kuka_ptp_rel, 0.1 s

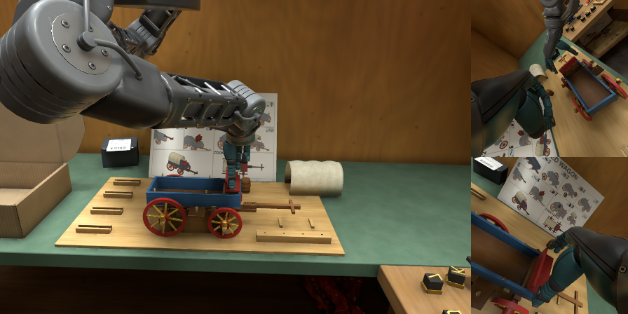R joints 17 49 -74 120 54 -46 -41, 207 -56 969, 0 2 -100, -18 98 2, 95, tips 15 -8 124, 23 102 126, 6 102 126, -10 41 65. L joints -44 10 -83 116 -81 -102 77, -13 -28 1073, -4 17 -98, -98 -22 1, 0, tips 16 -40 106, 20 -51 107, 7 -44 68, -10 -41 60. Torso joints 611. Base. Camera 372 -778 1308, -20 91 -37, 97 23 3

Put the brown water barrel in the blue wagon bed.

R: PTP_REL {A1 0.36, A2 -2.12, A3 0.15, A4 -0.12, A5 -0.49, A6 -1.71, A7 2.18}
R: GRIP(72.4)
R: SET_index({index_x -0.6, index_y -2.7, index_z -0.2})
R: SET_middle({middle_x 0.0, middle_y -1.6, middle_z 0.0})
L: PTP_REL {A1 0.00, A2 0.08, A3 0.01, A4 0.09, A5 -0.01, A6 -0.01, A7 -0.03}
L: GRIP(0.5)
